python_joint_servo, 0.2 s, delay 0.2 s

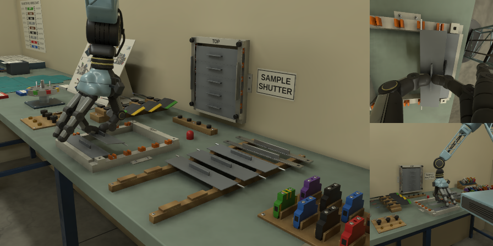R joints 22 39 52 131 -45 42 -126, 466 171 907, -14 -3 -99, -97 -18 14, 0, tips 0 -13 158, 30 111 168, 0 10 160, -30 101 173. Torso joints 523. Camera 215 -790 1225, 46 84 -29, 88 -48 0
arm.servo_j([0.384, 0.677, 0.914, 2.284, -0.785, 0.726, -2.198])
arm.gripper.move(0.000)
arm.move_thumb(0.000, -0.013, 0.158)
arm.move_index(0.030, 0.111, 0.168)
arm.move_middle(0.000, 0.010, 0.160)
arm.move_ring(-0.030, 0.101, 0.173)
torso.move(0.523)

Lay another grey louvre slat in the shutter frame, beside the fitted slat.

arm.servo_j([0.375, 0.692, 0.895, 2.288, -0.806, 0.699, -2.184])
arm.move_thumb(0.000, -0.011, 0.156)
arm.move_index(0.030, 0.112, 0.168)
arm.move_middle(0.000, 0.006, 0.158)
